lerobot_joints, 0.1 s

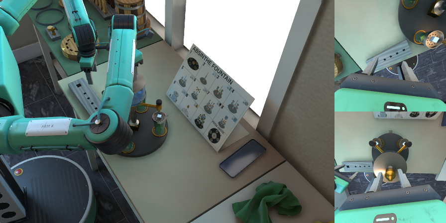R joints 109 32 -86 101 -71 101 -134, 541 -113 326, 0 0 -100, 42 -91 0, 44. L joints 118 32 -114 126 105 -69 64, 424 97 171, 0 0 -100, -39 -92 0, 70. Torso joints 586. Base. Camera 361 -1007 1174, 23 61 -76, 94 -33 1
{"right_j1.pos": 109.2, "right_j2.pos": 32.5, "right_j3.pos": -86.1, "right_j4.pos": 100.8, "right_j5.pos": -71.1, "right_j6.pos": 100.8, "right_j7.pos": -134.2, "right_grip.pos": 40, "left_j1.pos": 118.4, "left_j2.pos": 31.7, "left_j3.pos": -114.4, "left_j4.pos": 126.5, "left_j5.pos": 105.1, "left_j6.pos": -69.4, "left_j7.pos": 63.8, "left_grip.pos": 63, "t1.pos": 585.7, "forward.pos": 0.0, "left.pos": 0.0, "turn_left.pos": 0.0}

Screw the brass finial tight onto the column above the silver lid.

{"right_j1.pos": 107.1, "right_j2.pos": 32.2, "right_j3.pos": -83.3, "right_j4.pos": 100.7, "right_j5.pos": -72.5, "right_j6.pos": 102.7, "right_j7.pos": -159.6, "right_grip.pos": 40, "left_j1.pos": 118.4, "left_j2.pos": 31.7, "left_j3.pos": -114.4, "left_j4.pos": 126.5, "left_j5.pos": 105.1, "left_j6.pos": -69.4, "left_j7.pos": 63.8, "left_grip.pos": 63, "t1.pos": 585.8, "forward.pos": 0.0, "left.pos": -0.1, "turn_left.pos": 0.0}
